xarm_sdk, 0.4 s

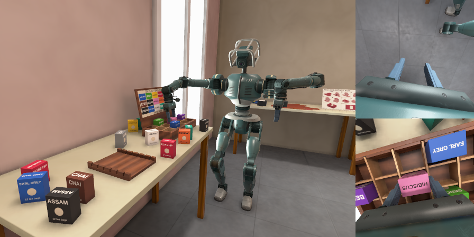R 573 -368 88, -1 21 -98, 100 6 0, 68. L 450 297 152, 1 -1 -100, -100 8 -1, 51. Base. Camera 1764 329 405, -86 -47 -22, -48 88 2
right.set_servo_cartesian([573.0, -367.9, 88.4, -179.9, -11.9, 93.2])
right.set_gripper_position(523)
left.set_servo_cartesian([449.5, 296.8, 151.8, -179.4, -0.5, -94.7])
left.set_gripper_position(393)
base.move(0.0, 0.0, 0.0)

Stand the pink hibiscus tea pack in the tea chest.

right.set_servo_cartesian([573.0, -368.0, 86.3, -179.9, -11.9, 93.7])
right.set_gripper_position(624)
left.set_servo_cartesian([449.3, 296.8, 151.8, -179.5, -0.5, -94.7])
base.move(0.1, 0.0, 0.0)
